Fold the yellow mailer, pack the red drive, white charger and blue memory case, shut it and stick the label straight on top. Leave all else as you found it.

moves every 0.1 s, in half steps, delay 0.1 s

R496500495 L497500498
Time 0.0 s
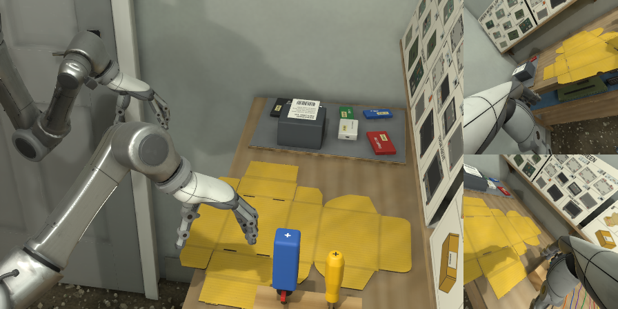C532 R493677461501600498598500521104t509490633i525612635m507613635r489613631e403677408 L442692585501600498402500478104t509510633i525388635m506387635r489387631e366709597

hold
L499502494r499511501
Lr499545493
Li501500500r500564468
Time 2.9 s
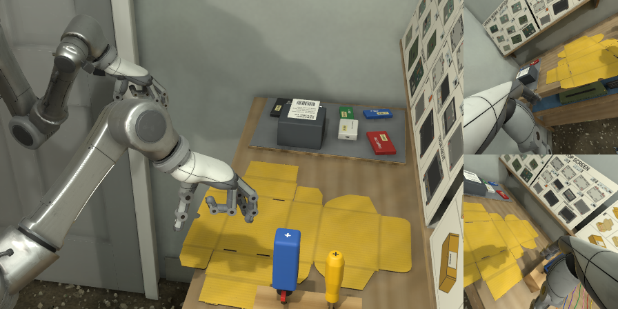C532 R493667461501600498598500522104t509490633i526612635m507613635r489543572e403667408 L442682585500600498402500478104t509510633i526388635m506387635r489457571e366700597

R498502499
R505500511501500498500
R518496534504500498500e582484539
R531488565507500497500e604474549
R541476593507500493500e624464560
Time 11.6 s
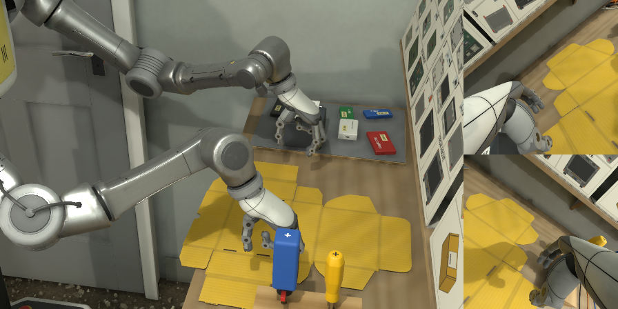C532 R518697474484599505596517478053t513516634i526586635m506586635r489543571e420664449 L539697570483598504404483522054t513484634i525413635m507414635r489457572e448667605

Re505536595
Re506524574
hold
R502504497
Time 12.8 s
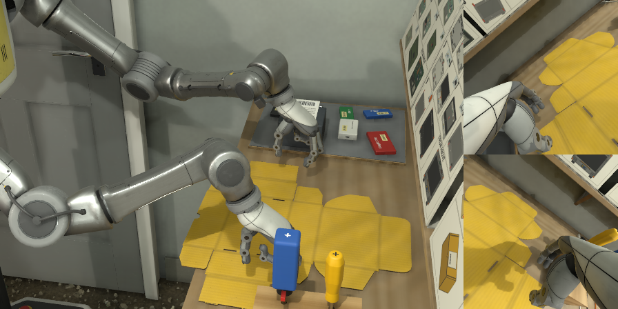C532 R517707475483598503596517478053t513516634i526586635m506586635r489543571e417673462 L537707570483598504404482522054t513484634i525413635m507414635r489457572e445670605

R499552502 L499554497
R499536502500500500500 L496538495
R494522506 L491520492
R489516509 L485516490
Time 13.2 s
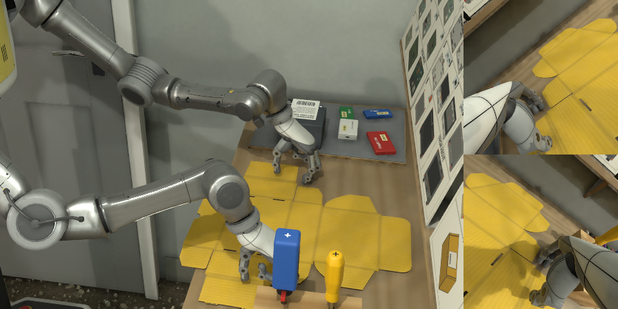C532 R516717476483598504596518479053t513516634i525585635m506586635r489543571e415676464 L537718570483599504404483522054t513484634i525414635m507414635r489457572e443672604

R490516510 L488516489i501502500
R494516508 L491516492
hold
Ri502499500
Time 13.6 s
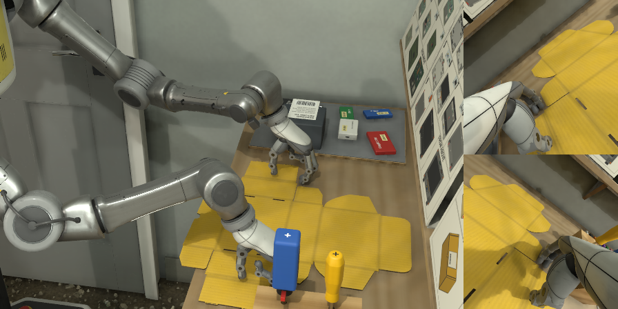C532 R515718478484599503596516479054t513516634i525586635m506586635r489543571e414677464 L535718569485599503403484521055t513484634i525412635m507414635r489457572e441674604

Li501503500
Ri502500501 Li501503501
Rm501501500 L498514499
R493514503 L491512499i501503501
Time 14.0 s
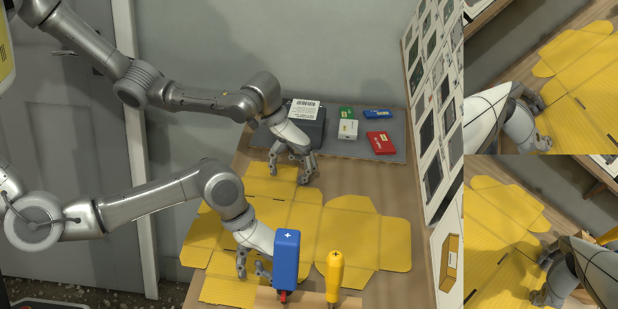C532 R515718478484599503596516479053t513516634i526586635m506586635r489543571e414677465 L535718569485599503403485521054t513484634i525413635m507414635r489457572e441675604

R485512504 L478512500502500504500
R467512506499496504500 L455512506502498504500i500505500
R448514509499494504500 L436512512502496504500
R437514511501494506500i500496500 L425512514501496506500
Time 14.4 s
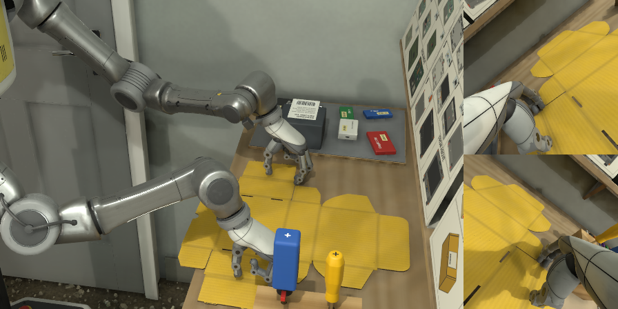C532 R512717479485599503597516479056t513516634i527589636m507587635r489543571e410680464 L530718569485599503403485521055t513484634i526412636m507414635r489457572e437678607

R438514509501494506500i499495500 L426512513503496507500
R453512505 L446510509503496507500
R470512501501498506500i499495499 L465510505
R486512500i499495499 L482512502
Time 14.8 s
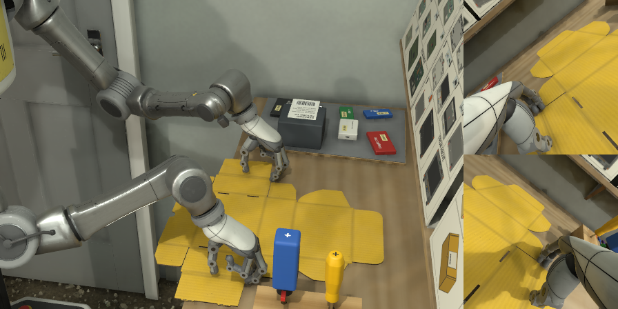C532 R500717481485599502597515483055t513516634i526588636m507587635r489543571e401686463 L516718572485599503403485517054t513484634i526415636m507414635r489457572e427686611

hold
hold
hold
R502500497i500499501m499500501 L501502498
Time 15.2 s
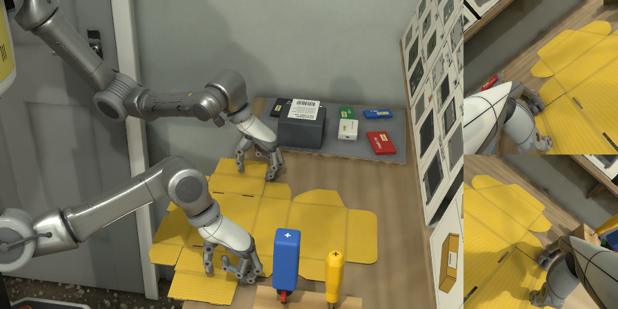C532 R498718481484599503597516483053t513516634i526584635m507587635r489543571e400687463 L514718573484599503403484517054t513484634i526415636m507414635r489457572e425687612

R503490495 L504490501
R506472492i500501500 L508472503i499501499
R506462492i500502500 L509460504i500498499
R503464492 L509462501i500497500e509490530
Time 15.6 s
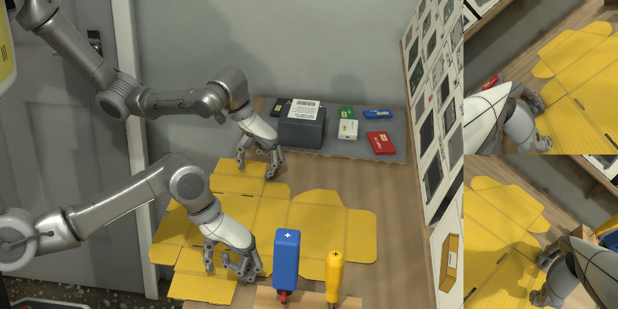C532 R499715481483599503597517483053t513516634i526583636m506587636r489543571e401686462 L515715573483598503403483517052t513484634i526417636m507414635r489457572e427686612

R504476493i500502500 L507474500500502500500
R505488496 L506490499
R504498498 L504498498
hold
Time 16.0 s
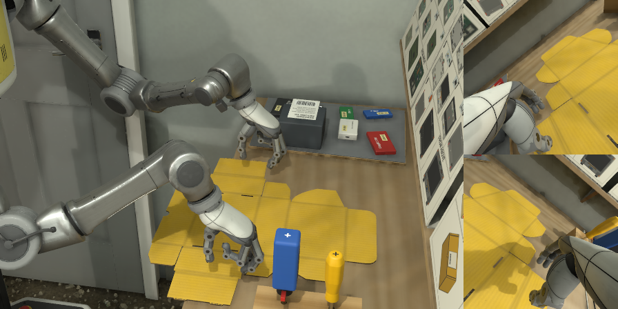C532 R499708480483598503597517483054t513516634i526586635m506587636r489543571e403684461 L516709574483599503403483518054t513484634i526414635m507414635r489457572e430684613

hold
hold
B501499501
B502497501
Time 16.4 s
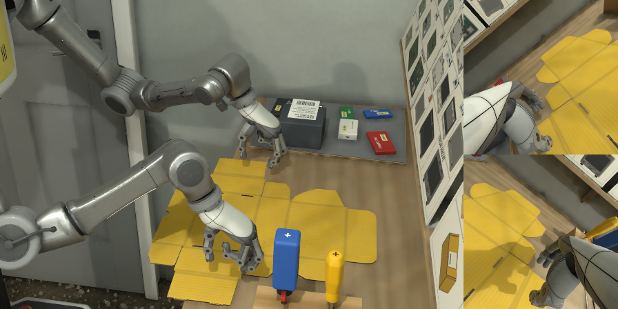C532 R499708480483598503597517483054t513516634i526586635m506587636r489543571e403684461 L516708574483599503403483518054t513484634i526414635m507414635r489457572e430684613

B502495502
B503494502
B504493501
B504492501
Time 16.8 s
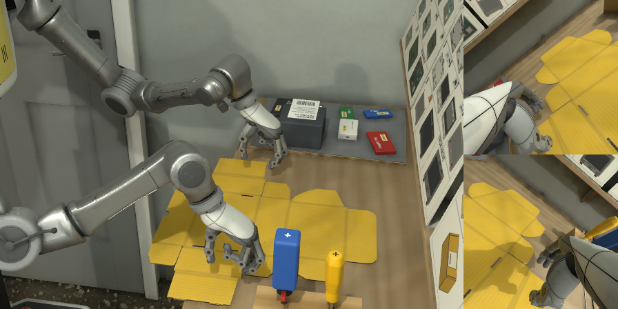C532 R500708479483598503597518483054t513516634i526586635m506587636r489543571e403684460 L517708572483599503403483518054t513484634i526414635m507414635r489457572e430684611

B504491501
B504490500
B504491500
B503491500
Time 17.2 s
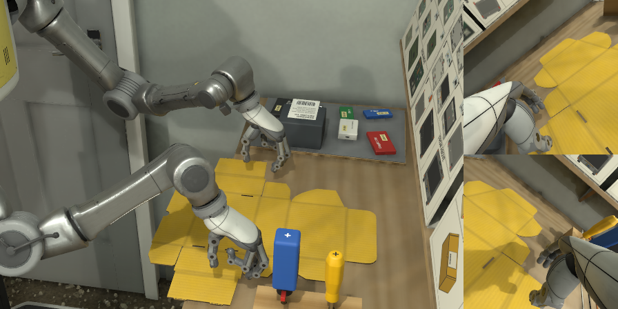C532 R501708475483598502597518483054t513516634i526586635m506587636r489543571e404684455 L518709569483599503403483518054t513484634i526414635m507414635r489457572e431684607

B502492499
B501494498
B501496498
B501497499
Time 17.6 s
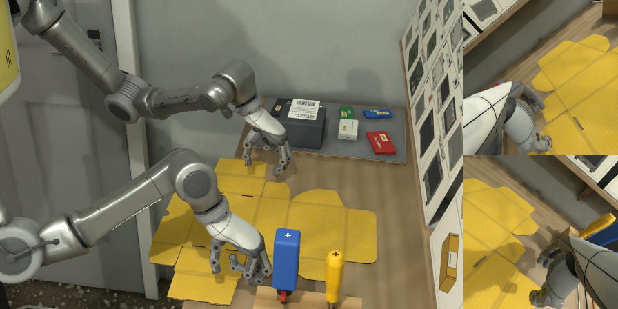C532 R502708471483598503597517484054t513516634i526586635m506587636r489543571e405685451 L519708565483599503403483518054t513484634i526414635m507414635r489457572e432684604

hold
hold
B500500500
B501499500
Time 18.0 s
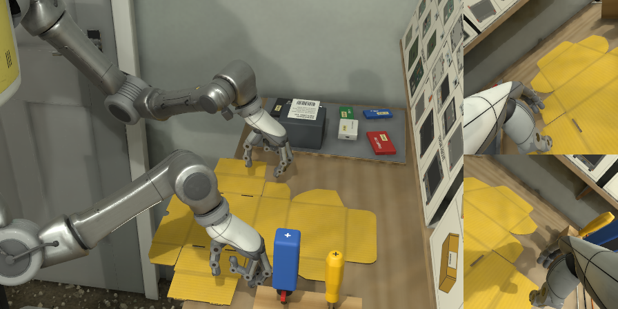C532 R502708470483598503597518483054t513516634i526586635m506587636r489543571e404685450 L519709564483599503403483518054t513484634i526414635m507414635r489457572e432684603

B501498500
B501498500
B501497500
B502497500
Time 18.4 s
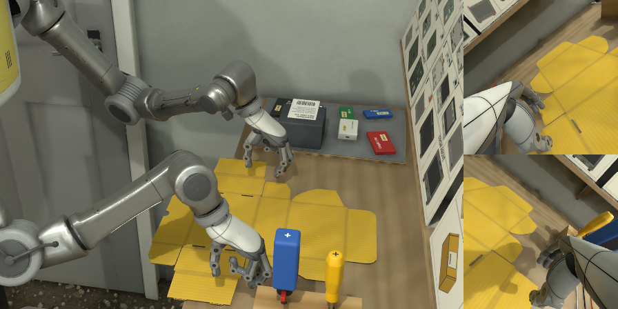C532 R502708469483598503597518483054t513516634i526586635m506587636r489543571e405685449 L519708563483599503403483518054t513484634i526414635m507414635r489457572e432684602

B502496500
B502496500
B502495500
B502495500
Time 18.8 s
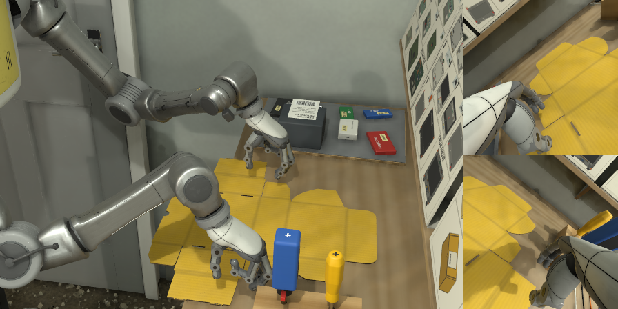C532 R503708468483598503597518483054t513516634i526586635m506587636r489543571e405685448 L520709562483599503403483518054t513484634i526414635m507414635r489457572e433684600

B502495500
B502496500
B503495500
B503495500
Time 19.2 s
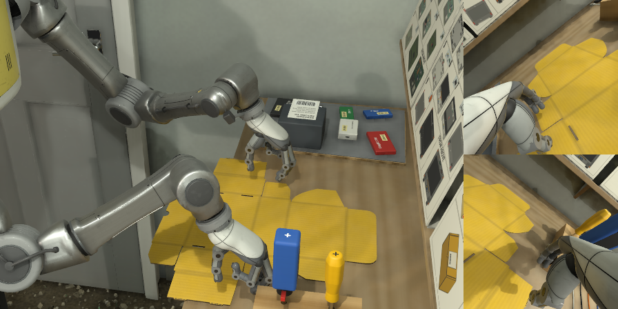C532 R503708466483598503597518483054t513516634i526586635m506587636r489543571e405685446 L520709560483599503403483518054t513484634i526414635m507414635r489457572e433684598

B502495500
B502495500
B502495500
B502496500
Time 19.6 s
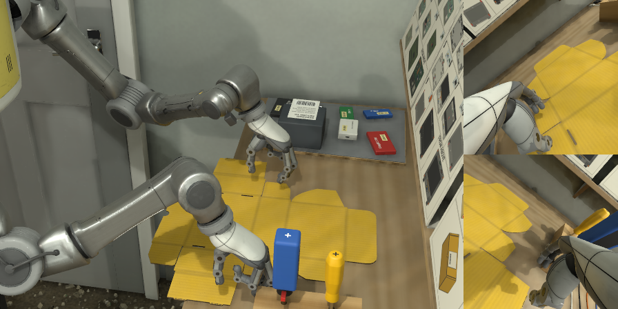C532 R504708464483598503597518484054t513516634i526586635m507585636r489543571e406685443 L521709558483598503403483518054t513484634i526414635m507414635r489457572e434684596

Rm500501499 B502496500
B502496500
B502496500
Rm499502500 B502497500
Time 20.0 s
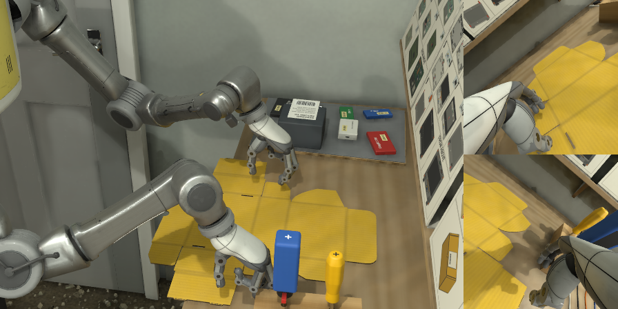C532 R505708462483598502597518484053t513516634i526586635m508585635r489543571e406685442 L522709556483598503403483518054t513484634i526414635m507414635r489457572e434684594

B501497500
Rm499503501 B501498500
hold
Rm498503501
